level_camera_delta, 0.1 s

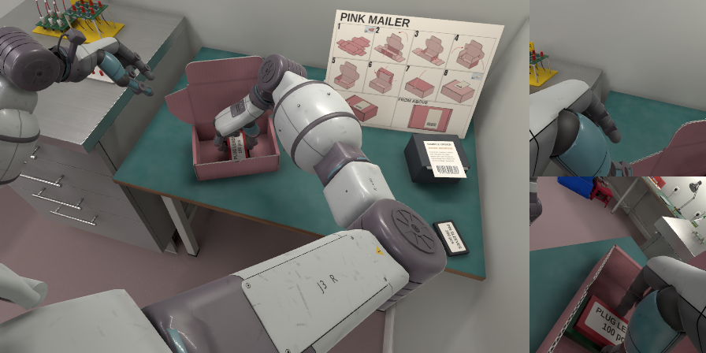R -78 700 596, -2 99 14, -99 0 -15, 30, tips 22 22 153, 22 89 155, 9 56 78. L -276 513 631, 62 78 10, 16 0 -99, 17, tips 22 -32 153, 23 -84 155, 9 -54 93. Base. Camera 740, 0 82 58, 100 0 0

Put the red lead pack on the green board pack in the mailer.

R500499500500500500503t500498500i500502500m500500500 L500500500500500500499t500500500i500500500m500500500 B500500500
